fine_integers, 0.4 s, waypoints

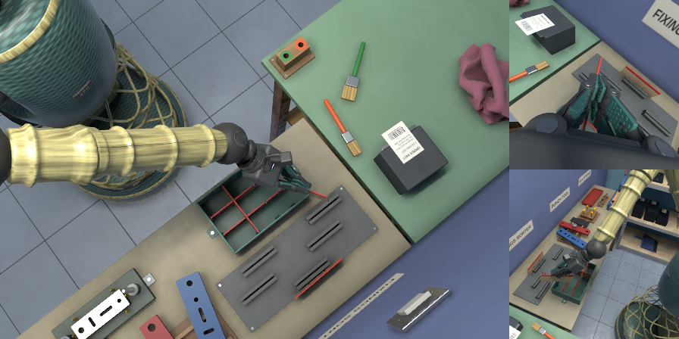R 752 168 162, 68 25 -69, 34 -94 -1, 2. Camera 813 -39 1343, -13 14 -98, 75 67 -1
75174,16764,16195,-27169,-4697,-11685,176

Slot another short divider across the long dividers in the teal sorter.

71260,15856,15147,-29480,269,-10702,0
